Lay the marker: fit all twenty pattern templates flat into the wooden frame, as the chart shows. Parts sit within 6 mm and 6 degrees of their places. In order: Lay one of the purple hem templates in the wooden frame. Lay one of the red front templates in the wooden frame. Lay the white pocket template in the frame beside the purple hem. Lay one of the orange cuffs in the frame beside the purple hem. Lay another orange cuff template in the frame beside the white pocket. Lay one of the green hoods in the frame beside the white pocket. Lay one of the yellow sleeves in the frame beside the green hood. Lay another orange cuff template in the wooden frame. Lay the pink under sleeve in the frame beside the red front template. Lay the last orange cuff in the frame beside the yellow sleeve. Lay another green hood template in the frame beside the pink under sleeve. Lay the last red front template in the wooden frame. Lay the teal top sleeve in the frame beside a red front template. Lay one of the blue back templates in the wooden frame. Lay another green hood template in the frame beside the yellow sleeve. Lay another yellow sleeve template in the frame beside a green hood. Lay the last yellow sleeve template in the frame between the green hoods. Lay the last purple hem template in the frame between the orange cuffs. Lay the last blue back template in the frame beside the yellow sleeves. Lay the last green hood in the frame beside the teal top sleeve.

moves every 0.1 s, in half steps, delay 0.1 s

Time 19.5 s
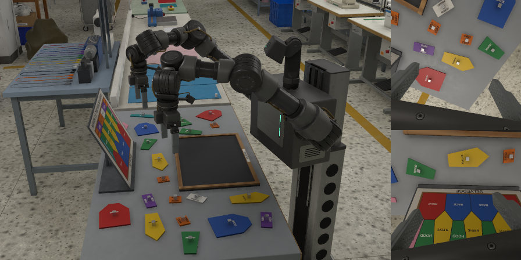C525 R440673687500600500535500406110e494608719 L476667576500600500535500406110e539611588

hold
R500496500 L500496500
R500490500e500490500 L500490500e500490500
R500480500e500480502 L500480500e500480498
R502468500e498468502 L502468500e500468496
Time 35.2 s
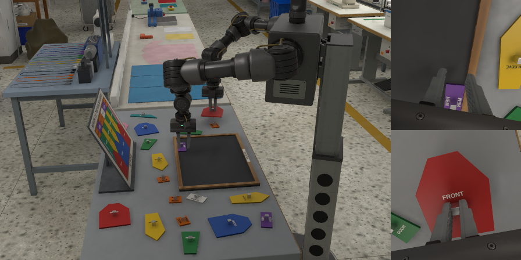C525 R520726784500600500600500498012e556618814 L484727681499600500400499505031e479624627

R518500389500414500500 L522500370499520498500
R518498389500414500500 L522500370499520498500
R516498391500416500500e435502440 L522502370499522498500e503488384
R518500389499416498500e430502431 L521500366500522500500e511482382
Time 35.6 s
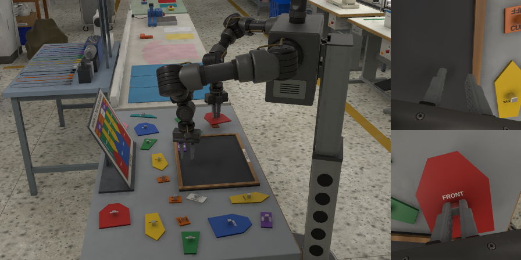C525 R524726763500600500584500554012e544619805 L489727656500600500402500519031e478623604

R518498389500416500500e431504422 L521500368500520500500e519484378
R518498389500414500500e434508417 L521500371500520500500e533500367
R518498389500414500500e435508409 L522500370499520498500e548510360
R517500395500418500500e442510408 L521502371499520498500
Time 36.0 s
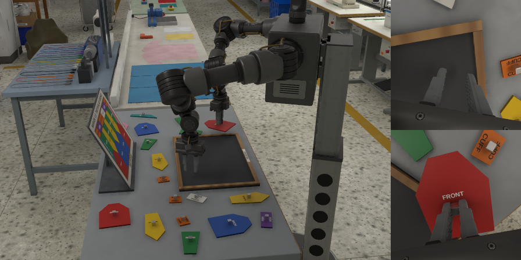C525 R527726741500600500541500591012e531620788 L493727630500600500406500533031e484622578

R515504408500428500500e453514412 L518506384500518500500
R514512426500442500500e466516427 L518514402500516500500e561512395
R509528454498464501500e482526450 L514516429500512500500e553518423
R505542475497480500500 L509514448498508501500
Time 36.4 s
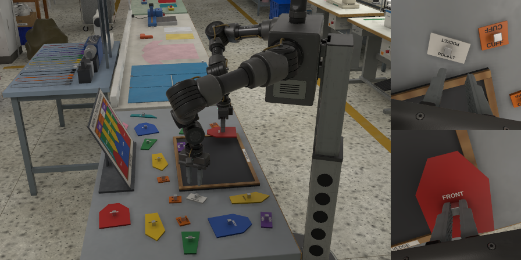C525 R530727724500600500496500600012e524624774 L496729609500600500410500544031e496624557

R501532492 L502508475
R502514499500498500500
hold
hold
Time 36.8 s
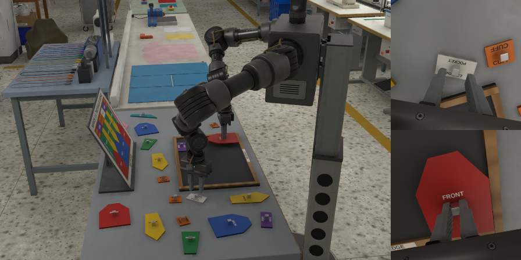C525 R530733722500600500491500600012e524627772 L497730604499600500411500546031e498624554

hold
R498504501 L500510500
R498510501500498500500 L501520502
R498514501 L501528502
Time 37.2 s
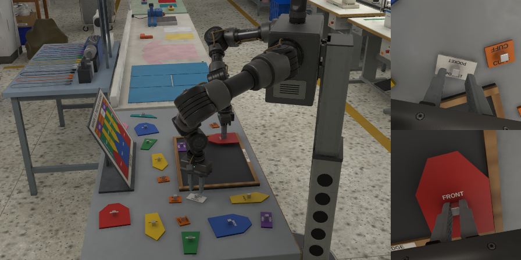C525 R530733722500600500491500600012e524628772 L497732604499600500411500546031e498625555

R500514500 L500530500
R503512503 L500524500
R505508503e509516511 L500518500500500500469
R504502505 L500510500
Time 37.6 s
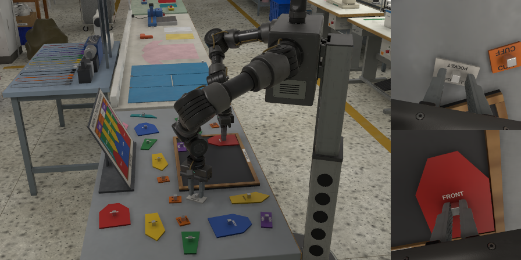C525 R530736723500600500490500599012e525630773 L497737604500600500411500546031e497628556

R503500503500500500519
hold
hold
hold
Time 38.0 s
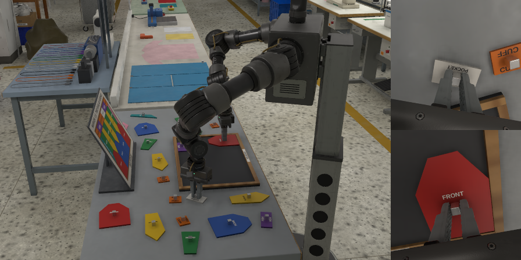C525 R531736723500600500490500599029e525631773 L497738604500600500411500546012e497628556

hold
hold
R500480500 L500480500
R500462503 L500460503
R498452510 L498446517500506500500
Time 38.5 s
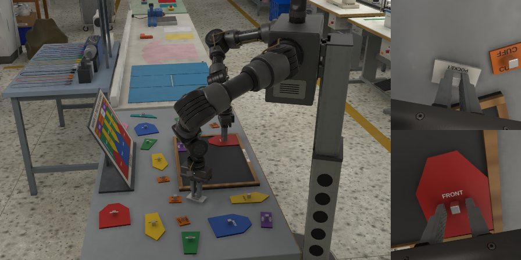C525 R531732723500600500490500599031e525628774 L497734604499600500411500546012e498626555

R496460524500498500500 L496448537499512498500
R492476543500496500500 L489460569499522498500
R487492560500494500500 L483476592499530498500e444492586
R485500572500492500500 L479490613500538500500e438500611
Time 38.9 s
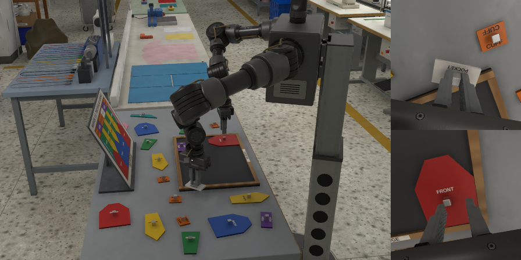C525 R529727730500600500488500599031e527623781 L495727615500600500418500557012e491623564

R484500578500490500500 L478494622500542500500e442500621
R485500580500490500500e548498574 L481498625500544500500e449502627
R485500580500490500500e553506570 L481498625500542500500
R485500580500492500500e552500566 L479500626501542502500
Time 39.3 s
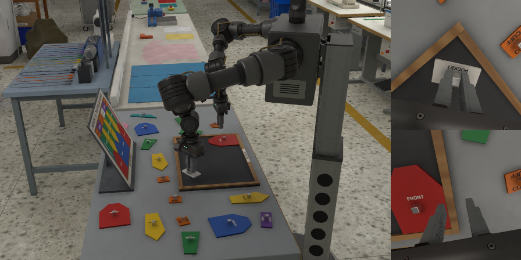C525 R526727745500600500481500598031e536622794 L491726639500600499437501578012e481624589

R484500581500492500500e545488554 L478500627501542502500
R485500580500490500500e542486548 L478500624500542500500
R484502578500490500500e539488541 L480498623500542500500
R486506571500492500500e540498539 L480498623500542500500
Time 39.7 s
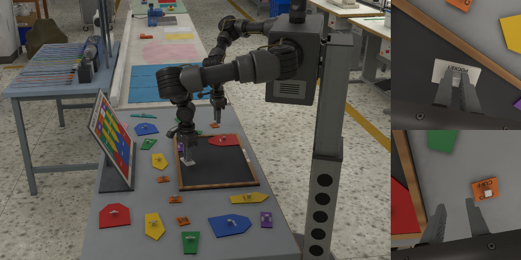C525 R523727761500600500475500597031e544620804 L487726663500600499462501592012e478624613

R488512561500494500500e538512533 L481500622503542500500
R493516545500496500500e529518523 L483504605503536500500
R494516531e517514512 L486512584501528502500
R496510514501498502500 L489528553500518500500
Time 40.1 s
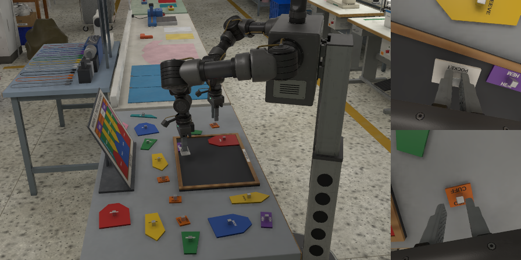C525 R521730771500600499472501596031e550622809 L483727684500600500486500599012e480624633

R498504504 L494542528500510500500
L498532510
hold
hold
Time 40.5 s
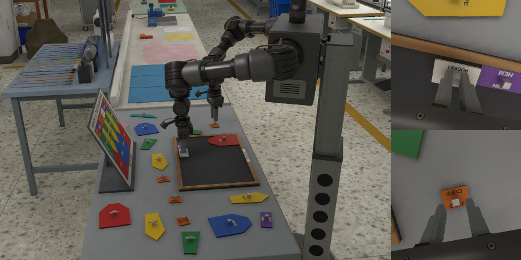C525 R521731771500600500471500596031e550622809 L483733688500600500490500600012e482628638

hold
hold
R502510499 L500504500
R502520499 L500510500
R503528500 L500514500
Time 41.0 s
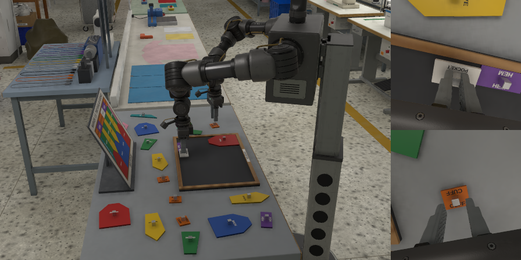C525 R521732771500600500471500596031e550624809 L483733688500600500490500600012e482629638

R500528500 L498512501
R500524500 L497510503
R502518499499500498469 L495508504
R502510499
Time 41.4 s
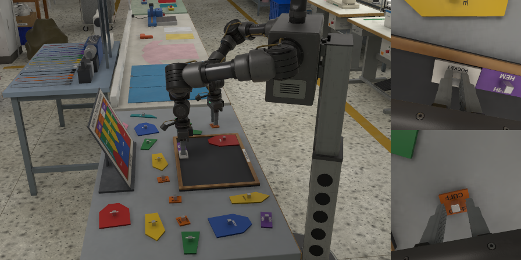C525 R521737771500600500471500596031e550627808 L482735688500600500490500600012e483630639

R499506498 L497500500500500500519
hold
hold
R500502500
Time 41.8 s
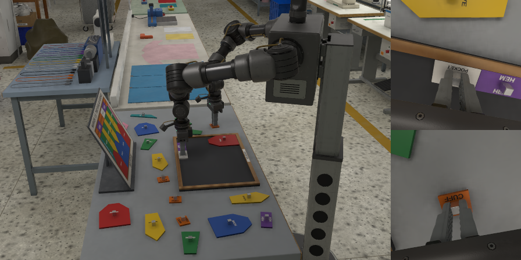C525 R521738771500600500472500596012e550627808 L482736688500600500490500600012e483630639

hold
hold
hold
hold
hold
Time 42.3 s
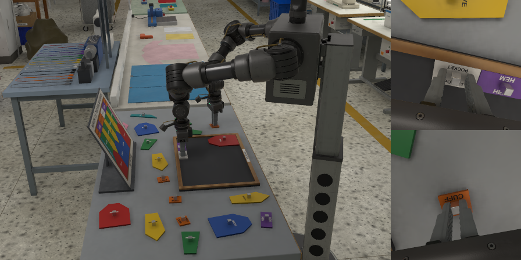C525 R521738771500600500471500596012e550627808 L482736688500600500490500600031e483630639

hold
R500482500 L500480500
R497462497 L499462498
R487446487501502502500 L494454489
R477446472500504500500 L490462472500498500500
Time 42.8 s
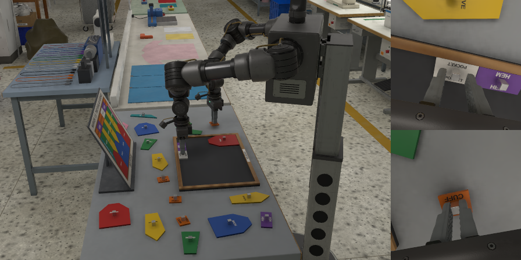C525 R520732771500600500472500596012e550624808 L481730688500600500490500600031e482626637

R455458449500506500500 L481476448500496500500
R435474427500508500500 L471490428500494500500
R420488413502510499500 L466500411500492500500
R412496406502512499500e422506406 L462502404500492500500
